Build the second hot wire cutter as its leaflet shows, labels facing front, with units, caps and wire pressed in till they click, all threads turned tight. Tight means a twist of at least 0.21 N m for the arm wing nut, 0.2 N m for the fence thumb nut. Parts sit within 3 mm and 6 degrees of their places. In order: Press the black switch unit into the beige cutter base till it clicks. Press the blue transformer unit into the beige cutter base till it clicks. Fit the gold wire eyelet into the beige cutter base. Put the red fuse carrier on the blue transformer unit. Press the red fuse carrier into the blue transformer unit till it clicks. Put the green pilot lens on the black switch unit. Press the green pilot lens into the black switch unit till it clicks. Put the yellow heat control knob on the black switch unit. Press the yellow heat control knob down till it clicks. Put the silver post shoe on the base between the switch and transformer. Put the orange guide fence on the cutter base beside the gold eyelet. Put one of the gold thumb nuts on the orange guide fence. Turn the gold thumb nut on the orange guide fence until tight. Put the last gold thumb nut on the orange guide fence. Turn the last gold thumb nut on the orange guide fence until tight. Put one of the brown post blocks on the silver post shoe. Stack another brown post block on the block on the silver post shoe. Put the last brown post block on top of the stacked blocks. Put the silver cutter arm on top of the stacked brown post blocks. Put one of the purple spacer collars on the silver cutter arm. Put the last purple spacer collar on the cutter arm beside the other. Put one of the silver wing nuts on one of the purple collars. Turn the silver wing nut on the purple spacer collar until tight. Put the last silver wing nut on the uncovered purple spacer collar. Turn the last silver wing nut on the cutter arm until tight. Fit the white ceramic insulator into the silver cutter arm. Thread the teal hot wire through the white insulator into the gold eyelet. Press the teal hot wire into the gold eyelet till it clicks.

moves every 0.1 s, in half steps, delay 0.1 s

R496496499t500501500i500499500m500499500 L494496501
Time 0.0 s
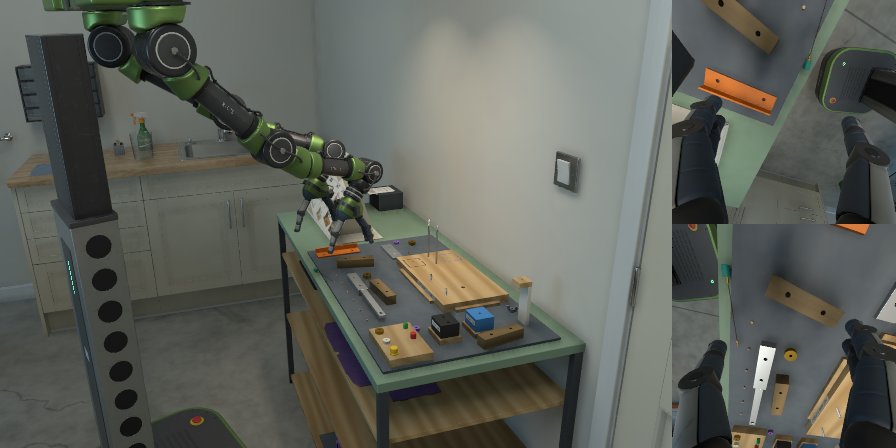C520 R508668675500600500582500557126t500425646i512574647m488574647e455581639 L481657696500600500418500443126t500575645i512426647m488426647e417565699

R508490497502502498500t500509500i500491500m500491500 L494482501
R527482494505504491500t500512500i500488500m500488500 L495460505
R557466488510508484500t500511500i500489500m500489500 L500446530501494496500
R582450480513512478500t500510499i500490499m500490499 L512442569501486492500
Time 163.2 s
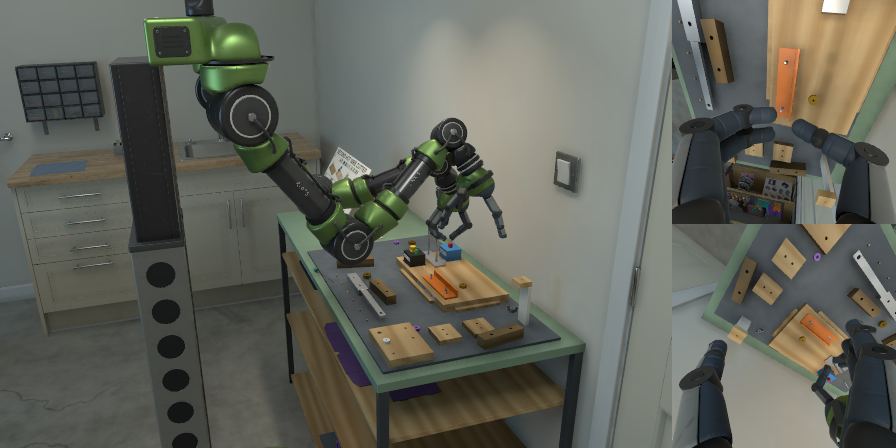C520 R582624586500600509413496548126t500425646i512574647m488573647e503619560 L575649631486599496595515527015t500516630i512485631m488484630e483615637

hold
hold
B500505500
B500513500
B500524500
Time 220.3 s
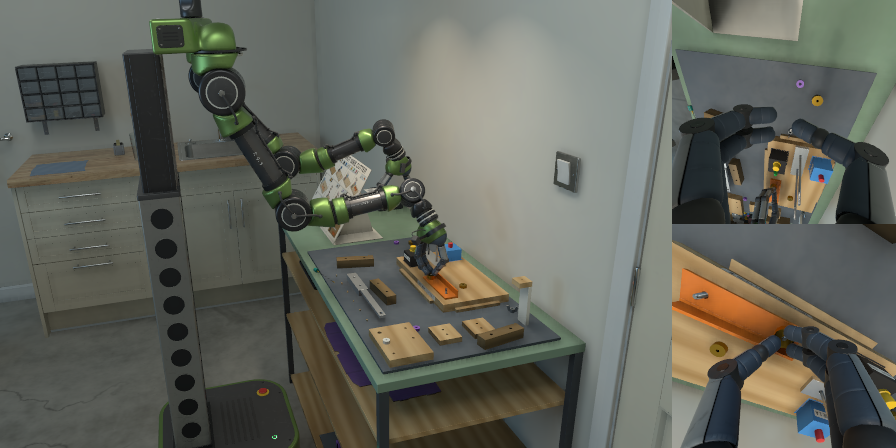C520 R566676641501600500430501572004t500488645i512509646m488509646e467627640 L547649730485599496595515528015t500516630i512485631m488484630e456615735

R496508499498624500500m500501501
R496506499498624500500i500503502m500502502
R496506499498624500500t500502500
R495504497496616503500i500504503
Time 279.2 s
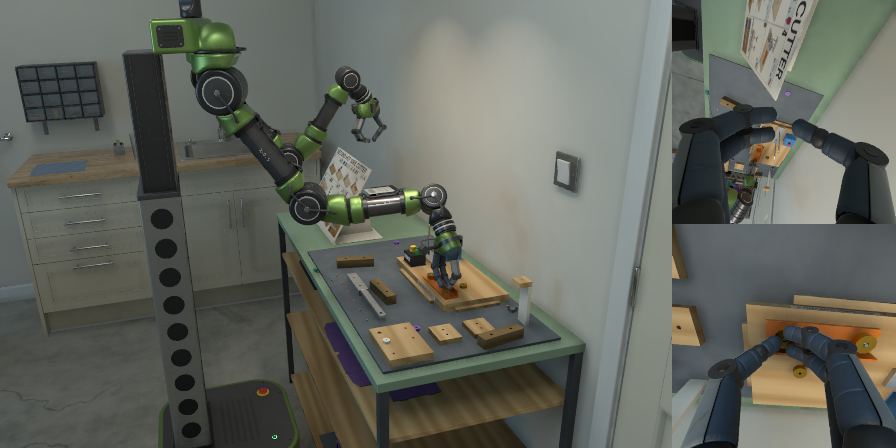C520 R573676617501600499465501594003t500488645i512508645m488509645e480619634 L528604756506599490586500551015t500516630i512485631m488484630e455615746

R495508497498630500500
R495508497498628502500i500505503m500504503
R495500497498602502500t500501500i500506503
R493490497496562503500
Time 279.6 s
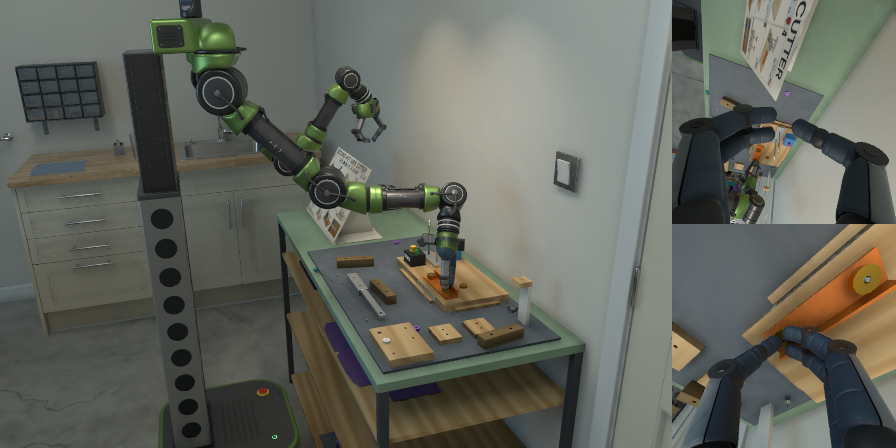C520 R573676617500600500539500592003t500488645i512508645m488508645e495607634 L528604756506599490586500551015t500516630i512485631m488484630e455615746

R495486497498500502500i500506503m500505503
R497488496498442500500i500505502
R498492498500400500500i500501500m500501500
R494494501498380500500i500497498m500498498
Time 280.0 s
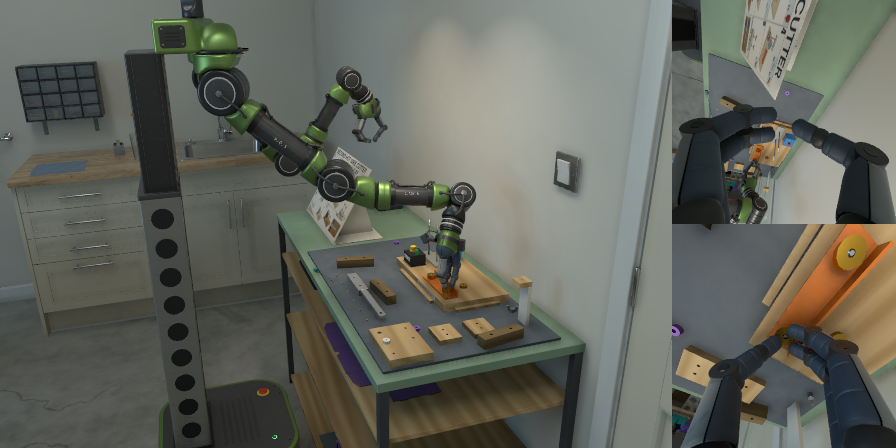C520 R574675616499600499550501587007t500489645i512513648m488512648e497605633 L529604755506599490586500551015t500516630i512485631m488484630e456615746

R496494501498376500500
R496496501498374500500
R500498500498374498500
R500500500500374498500
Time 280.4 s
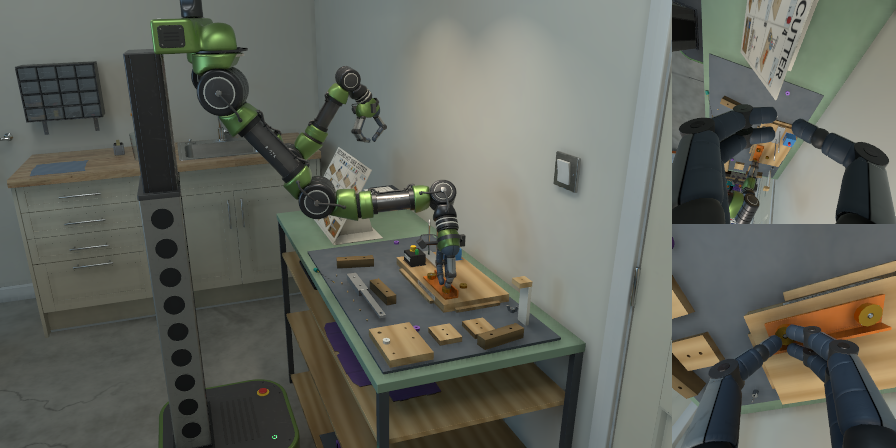C520 R573674617500600499479501598004t500489645i512511647m488510647e483617634 L529604755506599490586500551015t500516630i512485631m488484630e455615746

R500498500500374498500
R498498502500376498500
R498504500500402498500
R498516500500442498500
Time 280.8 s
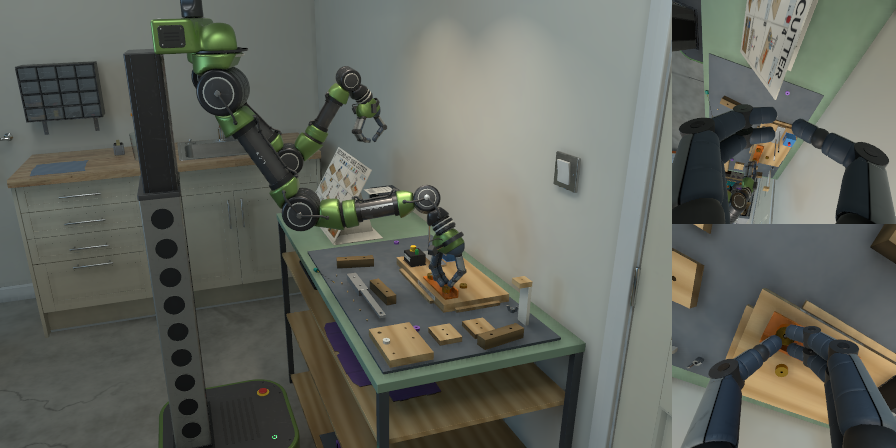C520 R574674617500600499418501557004t500489645i512511646m488510646e473624632 L529604755506599490586500551015t500516630i512485631m488484630e455615746

R498518500500502498500
R496514501502560500500
R496510501502602500500
R498508500500622500500i500501501
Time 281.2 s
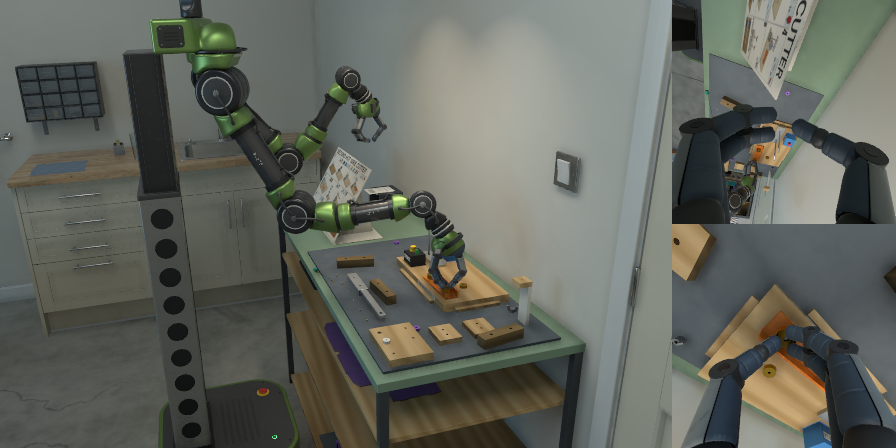C520 R574676617501600499411502546003t500489645i512509646m488509646e471625631 L528604755506599490586500551015t500516630i512485631m488484630e455615746

R498508498498628500500m500501502
R498508498498630500500i500502502
R496508499498630500500m500502502
R496508499498630500500i500503502
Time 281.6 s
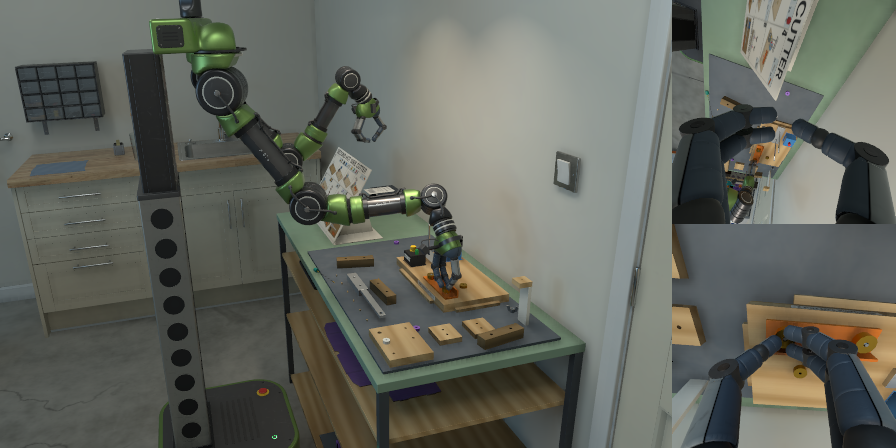C520 R573676617500600499465501594003t500489645i512509646m488509646e481619634 L529604756506599490586500551015t500516630i512485631m488484630e455615746

R496508499498630500500m500503502
R495508497498628500500
R493500497498602502500i500505503m500504503
R493490495498562502500
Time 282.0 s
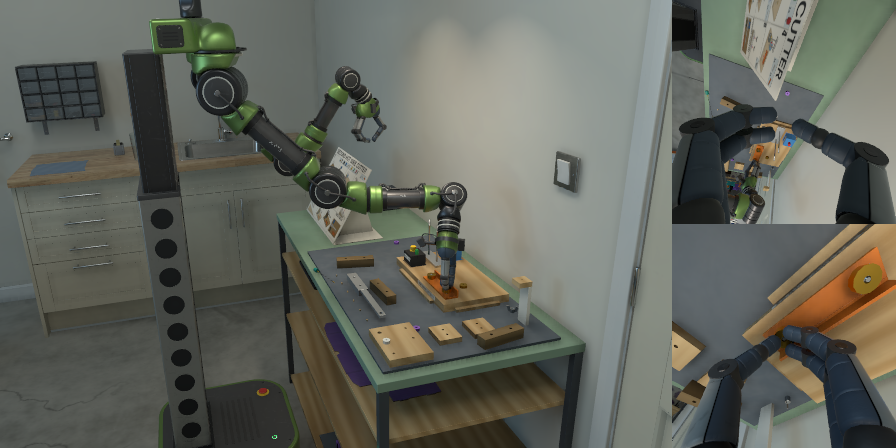C520 R573676617500600499539500592003t500488646i512508646m488508646e495607634 L528604756506599490586500551015t500516630i512485631m488484630e455615746

R495486497498500502500i500505503m500505503
R498488498498442500500i500504502
R498492500498400500500i500500499m500501499
R494494501498382500500i500498498m500498498
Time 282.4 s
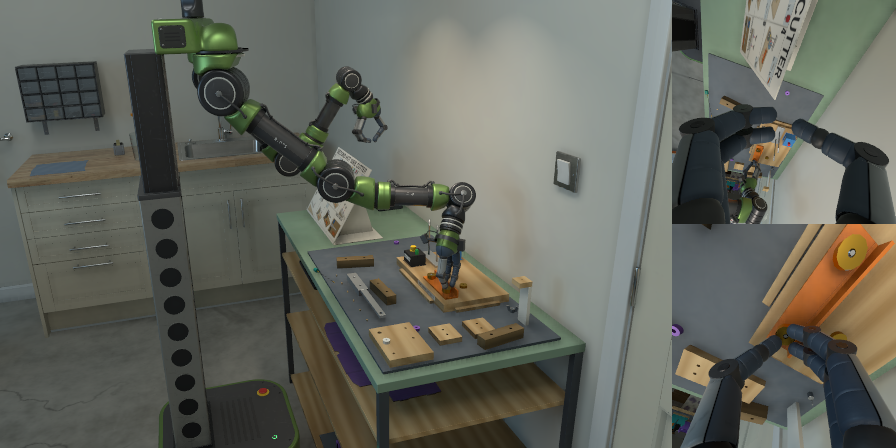C520 R574675616499600499550501587006t500489645i512512649m488512649e496606633 L529604755506599490586500551015t500516630i512485631m488484630e456615746

R496494501498376500500
R498496500498374500500
R500498500498374498500
R500500500500374498500
